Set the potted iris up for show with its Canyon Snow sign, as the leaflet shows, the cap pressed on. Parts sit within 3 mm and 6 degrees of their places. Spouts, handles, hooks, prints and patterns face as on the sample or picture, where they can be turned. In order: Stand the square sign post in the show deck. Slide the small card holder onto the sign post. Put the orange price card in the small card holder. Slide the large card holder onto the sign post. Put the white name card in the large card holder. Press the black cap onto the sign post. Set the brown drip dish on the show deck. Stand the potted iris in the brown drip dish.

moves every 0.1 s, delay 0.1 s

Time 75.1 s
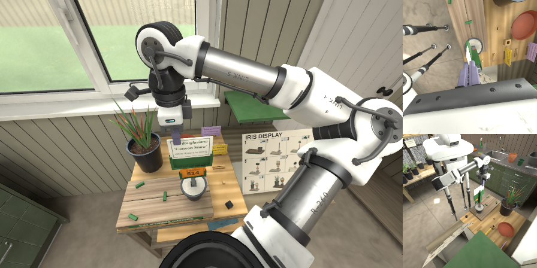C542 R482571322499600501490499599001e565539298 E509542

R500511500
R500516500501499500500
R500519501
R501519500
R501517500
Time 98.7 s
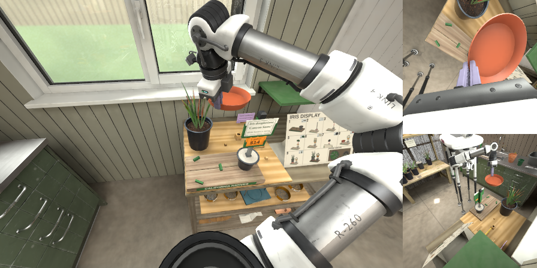C542 R514562356518594530550465579004e571534284 E509542

hold
R497504500500503500500
R493510500500506500500
R487520500500511500500
R481529500501516499500e489503521
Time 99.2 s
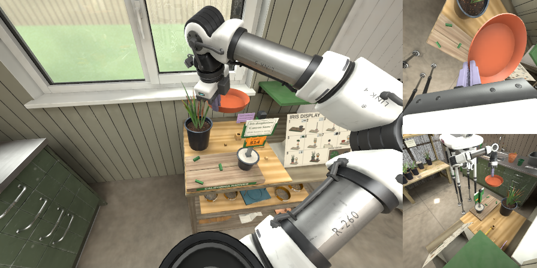C542 R511567356520594528557466575004e569533286 E509542

R477538501501521499500e486510531
R475546501501524500500e482508532
R477550501500525500500
R480552502501524500500
R483553504501522500500
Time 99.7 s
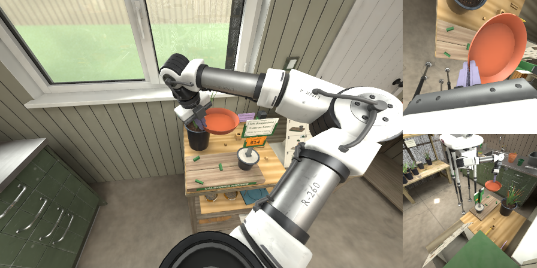C542 R500588356530594518580465549004e562536299 E509542

R486554505500521500500
R487554506500521501500
R487554507501520501500
R487554507501519500500e484529527
R488554507501518500500
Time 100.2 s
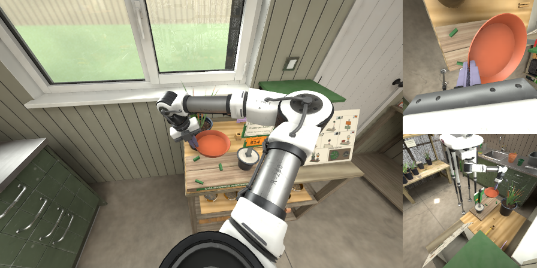C542 R492617359534594506593465515004e553544314 E509542

R489555508500518500500
R490554507500518500500e481527520
R492548506501516500500e482522516
R495539505501513500500
R497527503500510500500
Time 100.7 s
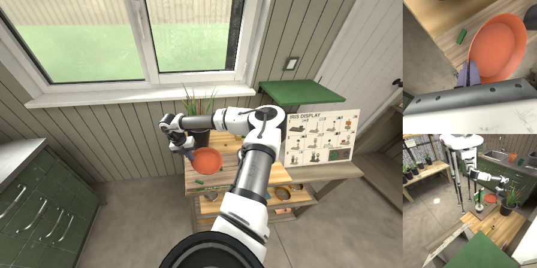C542 R487645363535594495592465485004e544559325 E509542

R498517502500506500500
R499508501
hold
R500499500500500500500
hold
hold
